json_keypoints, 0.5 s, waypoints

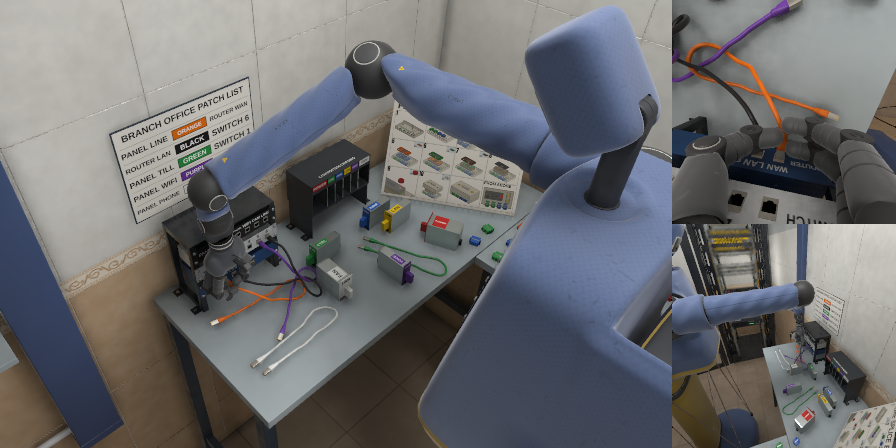R 780 135 74, 6 -9 -99, -9 99 -10, 0, tips 0 -12 159, 15 6 161, -15 13 161. Base. Camera -125 637 1205, 54 -51 -67, -69 -73 1
{"arm": {"points": [772.8, 146.4, 192.9, 781.1, 125.3, 74.6, 779.3, 145.1, 72.6], "thumb": [0.0, -12.2, 159.1], "index": [15.2, 6.0, 161.2], "middle": [-15.2, 12.5, 160.6]}, "base": [0.0, 0.0, 0.000]}

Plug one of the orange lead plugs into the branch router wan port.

{"arm": {"points": [782.8, 150.6, 193.7, 794.9, 125.3, 76.6, 793.3, 145.1, 73.8], "thumb": [0.0, 2.8, 149.1], "index": [15.2, -7.9, 152.2], "middle": [-15.2, -1.3, 152.7]}, "base": [0.1, 0.0, 0.000]}
